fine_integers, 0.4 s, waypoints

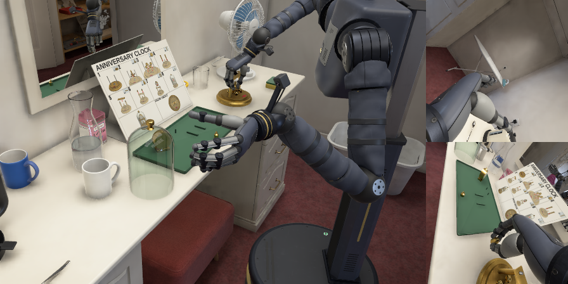R 391 -327 126, 3 0 -100, 87 50 2, 8, tips 15 35 125, 23 58 126, 6 58 126, -10 43 56, -22 42 51. L 447 561 390, 97 20 12, 19 -98 10, 96, tips 15 12 123, 21 -106 124, 4 -106 125, -13 -107 122, -28 -104 102. Camera 373 1229 762, 5 -86 -51, -99 -9 5
39150,-32724,12567,15642,26974,206,772,1500,3538,12477,2347,5803,12557,582,5817,12559,-1008,4340,5584,-2180,4161,5087,44728,56148,38992,-20107,-3155,-22910,9600,1502,1200,12308,2111,-10566,12424,397,-10620,12530,-1256,-10689,12154,-2815,-10437,10222

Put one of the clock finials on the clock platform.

37764,-45913,16360,19827,23764,34,0,1567,4642,12107,2234,5308,12421,634,5284,12367,-1021,4369,5566,-2142,4160,5084,44736,56167,38973,-20116,-3168,-22901,9600,1501,1195,12310,2112,-10563,12425,397,-10616,12531,-1257,-10692,12153,-2816,-10435,10223
